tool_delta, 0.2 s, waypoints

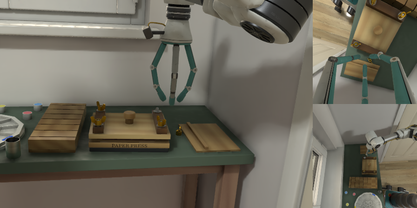R 54 259 876, -1 100 0, 2 0 100, 33, tips 0 -23 199, 20 12 200, -19 11 199. Base. Camera 380, 2 30 95, 100 -5 0

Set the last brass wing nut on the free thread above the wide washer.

R453520524499499526499t500500500i500500500m500500500 B500500500
